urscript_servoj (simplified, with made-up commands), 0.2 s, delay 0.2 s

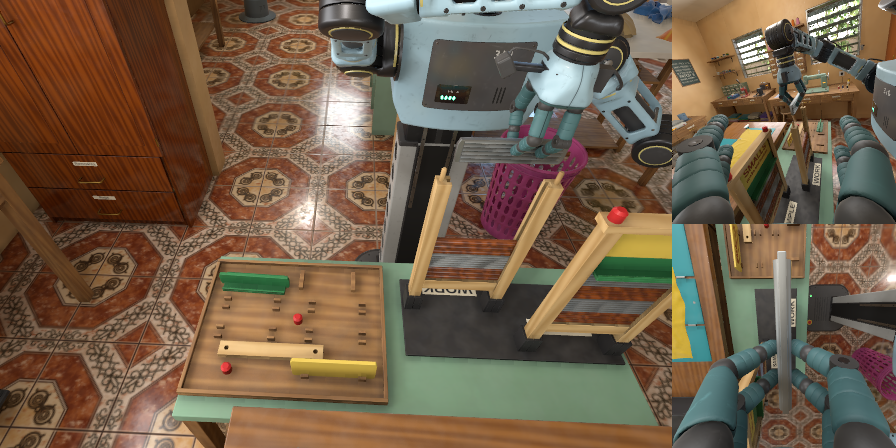R joints 125 10 -91 81 -56 104 74, 399 11 1221, -2 -7 -100, -100 0 2, 7, tips 19 -11 130, 19 12 131, -19 12 130, -19 -11 130. L joints 7 45 56 118 -45 96 -128, 315 324 1295, 35 -93 -7, -92 -33 -22, 112, tips 19 66 131, 19 -66 131, -19 -66 131, -19 66 131. Torso joints 730. Base. Camera 890 -250 1556, -69 -2 -73, -4 100 1
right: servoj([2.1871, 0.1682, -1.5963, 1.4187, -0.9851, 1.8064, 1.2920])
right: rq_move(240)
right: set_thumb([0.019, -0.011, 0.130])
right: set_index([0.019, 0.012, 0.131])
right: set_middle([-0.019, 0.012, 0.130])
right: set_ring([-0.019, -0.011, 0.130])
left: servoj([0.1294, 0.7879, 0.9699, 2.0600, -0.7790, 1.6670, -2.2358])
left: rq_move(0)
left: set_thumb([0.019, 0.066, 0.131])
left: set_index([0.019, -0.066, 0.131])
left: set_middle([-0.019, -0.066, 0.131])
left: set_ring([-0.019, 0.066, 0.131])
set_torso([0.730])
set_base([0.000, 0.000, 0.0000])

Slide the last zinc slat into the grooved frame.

right: servoj([2.1695, 0.1835, -1.6095, 1.4637, -0.9956, 1.7756, 1.3161])
right: rq_move(255)
right: set_thumb([0.019, 0.013, 0.117])
right: set_index([0.019, -0.027, 0.101])
right: set_middle([-0.019, -0.025, 0.103])
right: set_ring([-0.019, 0.026, 0.103])
set_base([0.000, 0.000, 0.0002])
